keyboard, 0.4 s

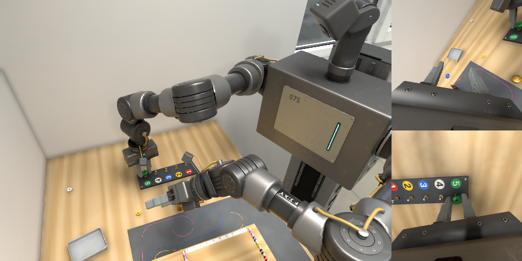R -185 750 665, 2 100 0, -86 2 -51, 24. L -100 621 436, -86 52 1, 43 70 57, 61. Base. Camera 790, 0 64 77, 100 0 0

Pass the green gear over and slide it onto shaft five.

R> f6 x24
